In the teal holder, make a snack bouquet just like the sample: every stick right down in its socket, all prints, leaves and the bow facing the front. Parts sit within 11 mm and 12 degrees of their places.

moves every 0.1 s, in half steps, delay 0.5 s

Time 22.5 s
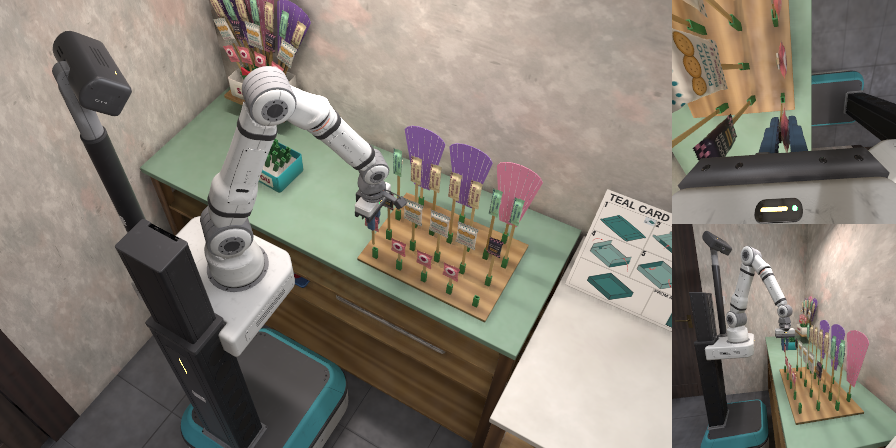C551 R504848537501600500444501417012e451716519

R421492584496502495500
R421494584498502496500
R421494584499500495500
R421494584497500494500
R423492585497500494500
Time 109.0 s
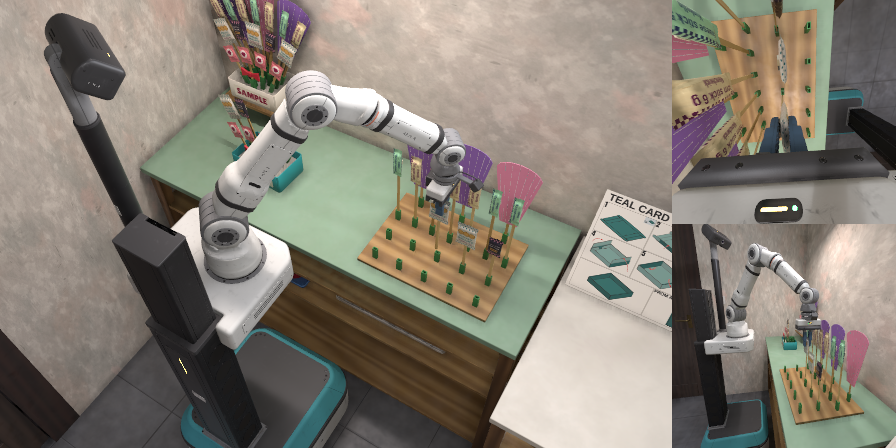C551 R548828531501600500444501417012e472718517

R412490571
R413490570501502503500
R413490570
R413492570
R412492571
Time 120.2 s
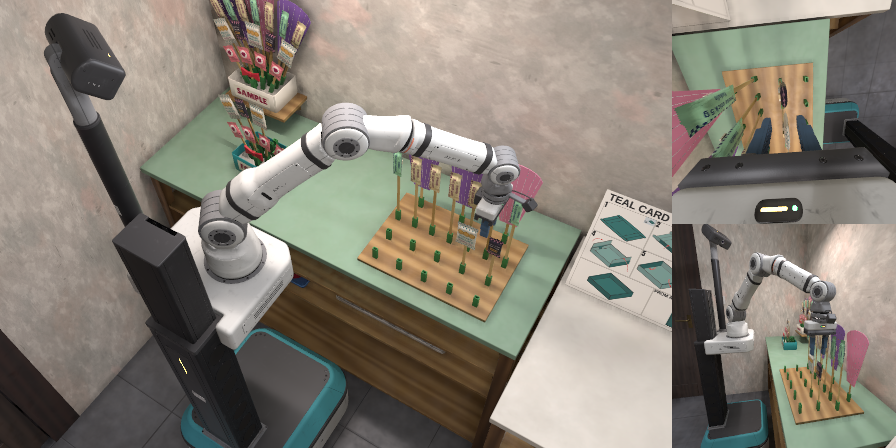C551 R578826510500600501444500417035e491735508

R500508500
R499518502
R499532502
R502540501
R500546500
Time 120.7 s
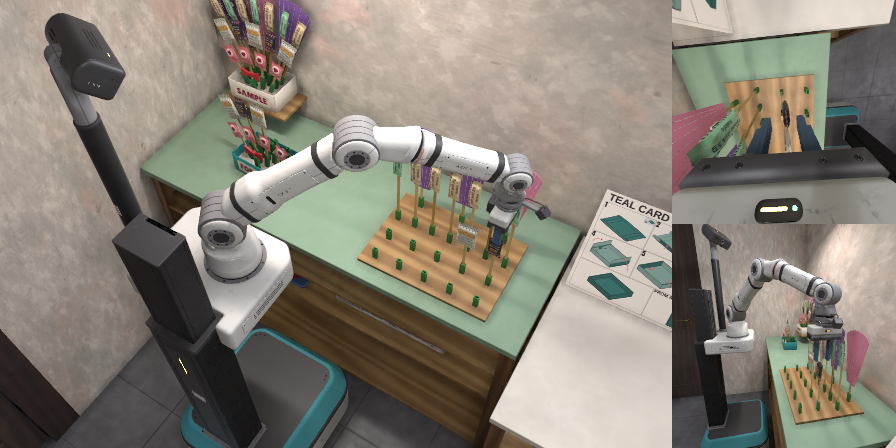C551 R583828507500600500444500417035e495740506

R500544500
R500536500
R500524500
R500512500
hold
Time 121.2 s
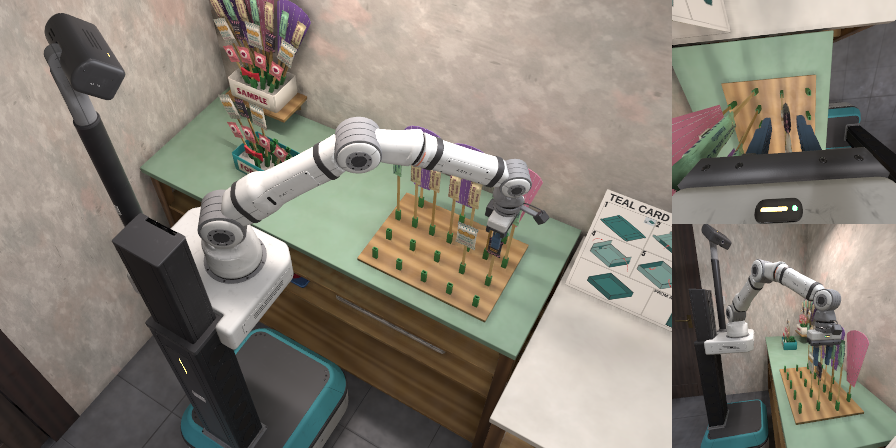C551 R583834507500600500444500417035e496742506

hold
R500500500501500498475
hold
R500498500500500500500
R500498500
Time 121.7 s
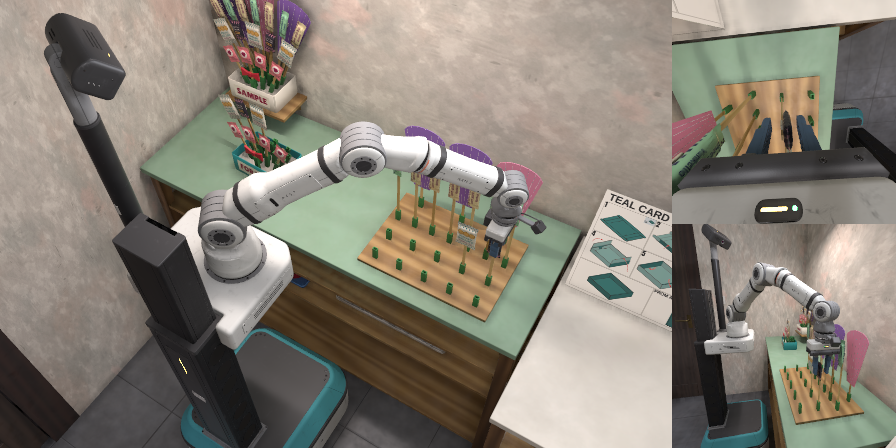C551 R584842507500600500444500417035e498746506

hold
hold
R500500500500500500495
hold
hold
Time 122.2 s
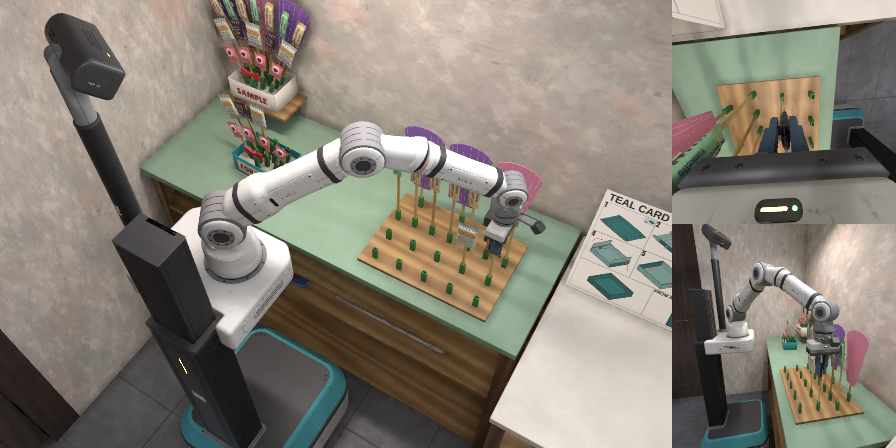C551 R584842507501600501444501417014e498745506

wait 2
R498486499
R498470499
R498454499
R500446500
R500438507
R495434516
R486434531501500498500
R477440544
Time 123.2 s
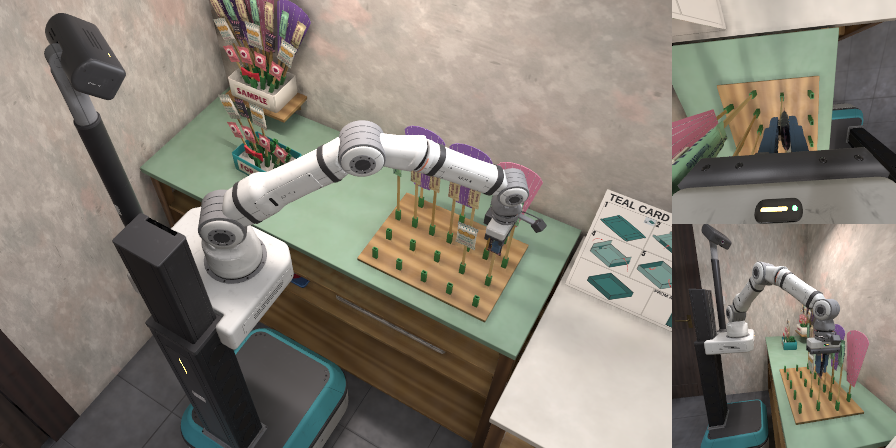C551 R583839507501600501444501417014e497744506

R455454557501500498500
R436470562503500499500
R418484566502500501500
R410492563501500503500
R407498564501500503500
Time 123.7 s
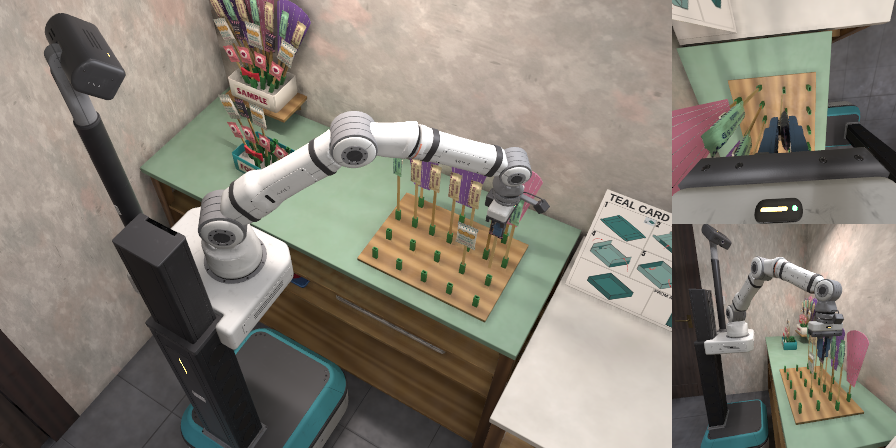C551 R582823510501600501444501417014e492737508

R405500563502500504500
R405500563
R406498561501502505500
R405498563
R407500564
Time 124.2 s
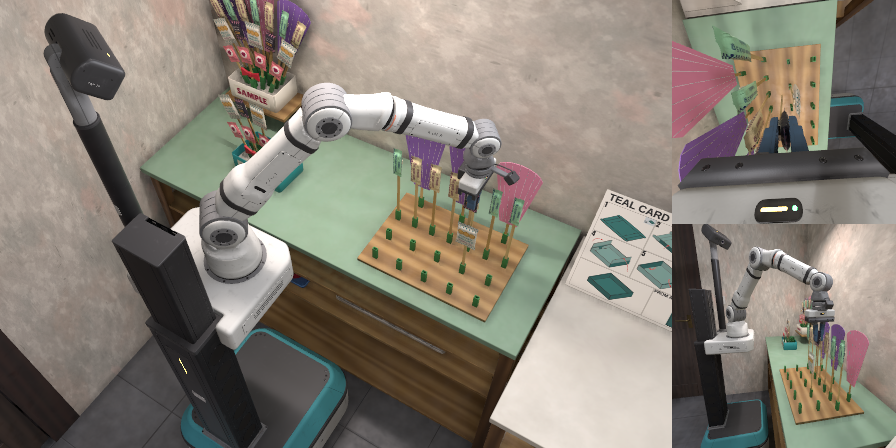C551 R565816526502600502444502417014e478723514

R407500564502500504500
R407498564
R407498564502502504500
R407498564502502504500
R409500565504502505500
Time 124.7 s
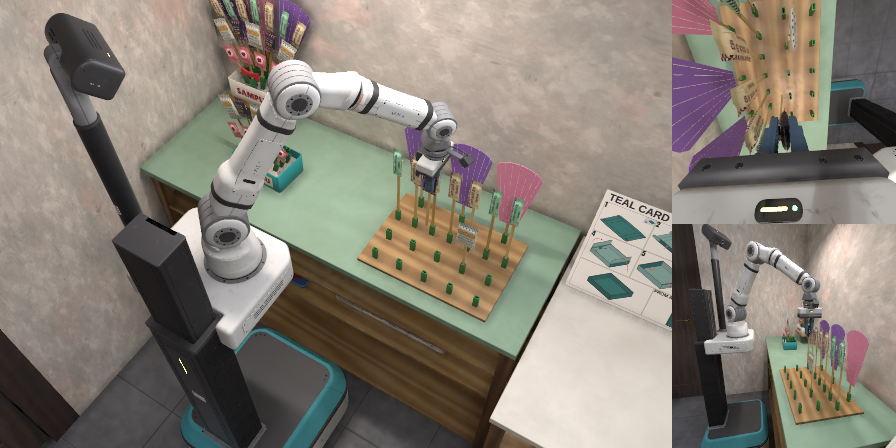C551 R541816543499600503443502418014e462712520

R410502568504502505500
R411502569503500506500
R410502570501500505500
R412502571502502504500
R412500571504502505500
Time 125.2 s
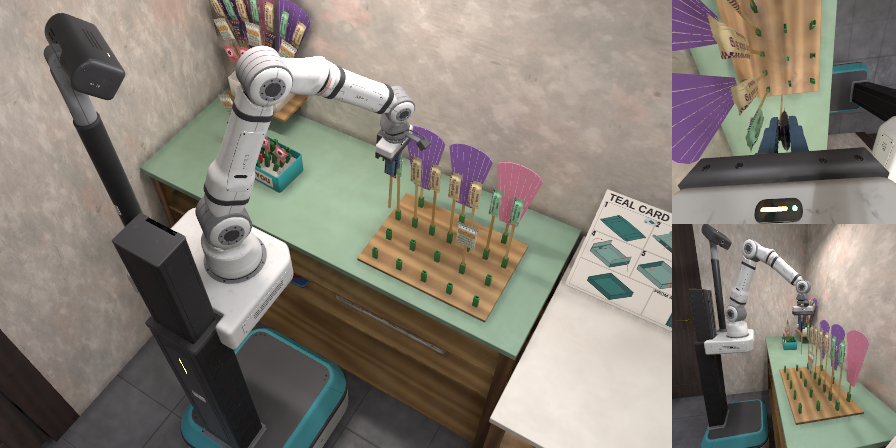C551 R516816559497600504443502418014e448706523

R411500569504502505500
R411502569503502506500
R412502571504502505500
R412502571504502505500
R412500571504502505500
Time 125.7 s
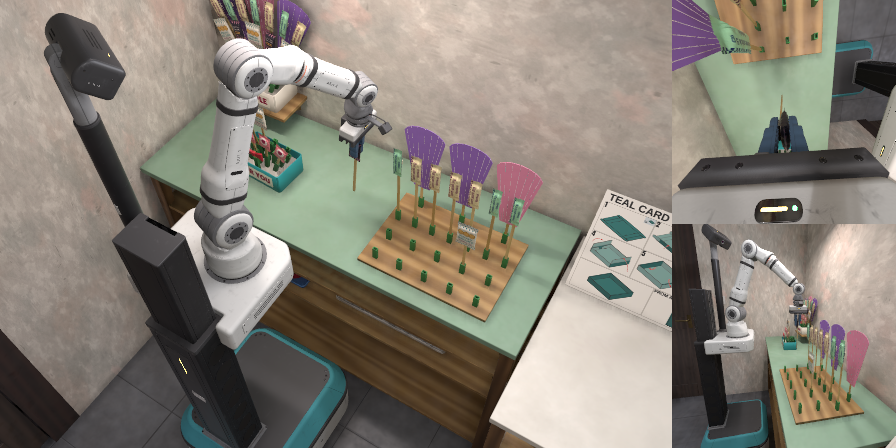C551 R493817577494600506442501419014e438703526

R412502571503502506500
R412502571505500507500
R412504571506500506500
R417506567504502505500
R426510559502502504500
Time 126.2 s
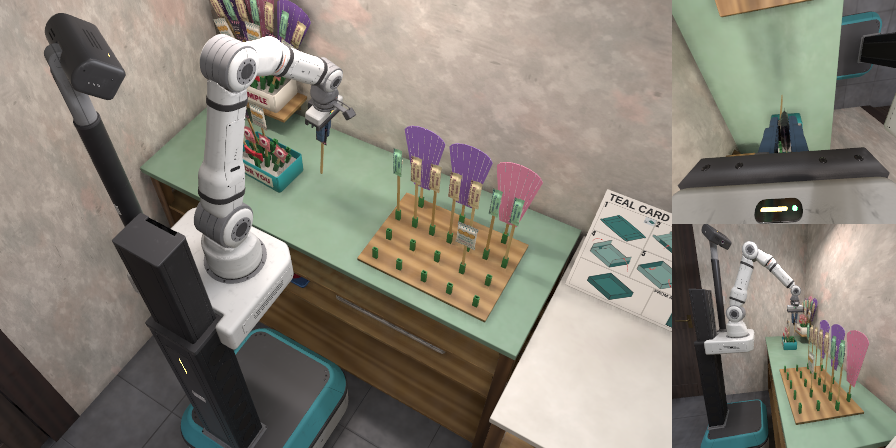C551 R469817596490599509440501420014e431703531

R446510545
R464510530
R482506515
R494502506502500501500
hold
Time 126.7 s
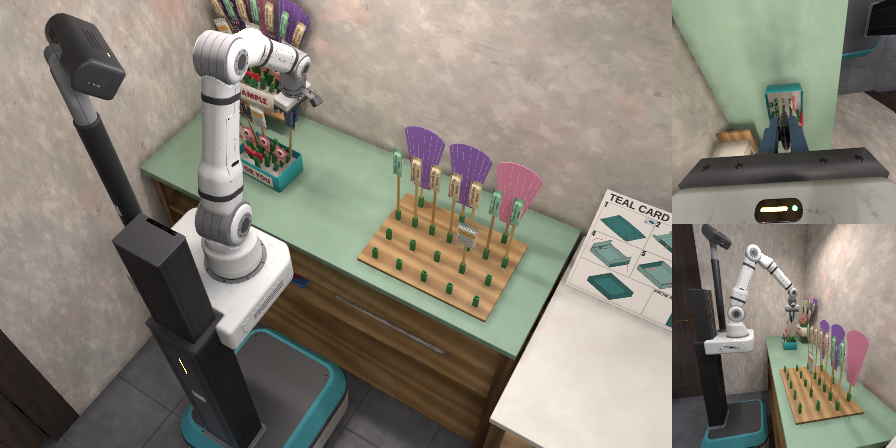C551 R446818613486598512439501421014e426704538

hold
hold
R498502503
R495504504
R494506506
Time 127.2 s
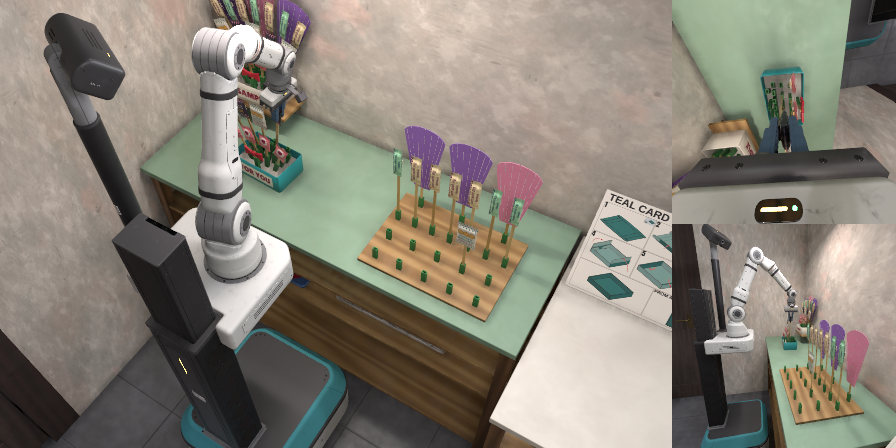C551 R437820620485598512439501421014e424705543

R494508506
R495508504
R496510502
R497510501
R499510502
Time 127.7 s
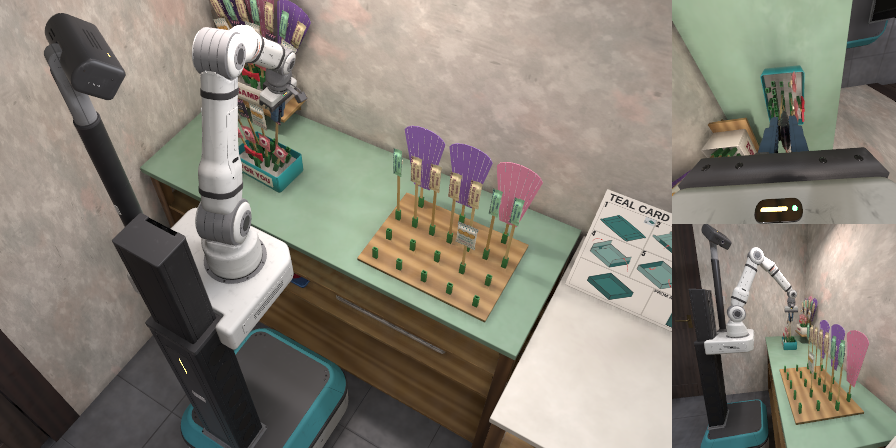C551 R437821621485598513439501421014e424706543

R499512502
R499512502
R497512501
R497510501
R497510501
